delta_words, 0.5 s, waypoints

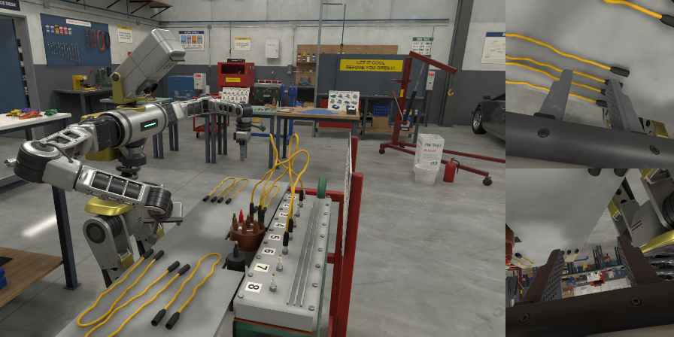R -260 484 1028, -9 65 75, -99 0 -12, 62. L -35 416 1589, 0 100 -1, -16 -1 -99, 40. Base. Camera 610, 0 28 96, 100 -2 0

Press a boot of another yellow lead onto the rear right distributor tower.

R left 68 down 25 near 6 cw 20 open 7 L right 0 B500500500
